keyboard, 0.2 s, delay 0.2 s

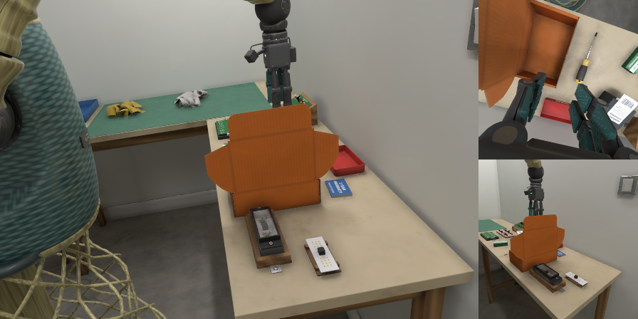R 74 287 978, 0 100 0, -12 0 99, 50. Camera 549, -5 42 91, 99 12 0

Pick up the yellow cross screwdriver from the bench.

> a7 f43 w27
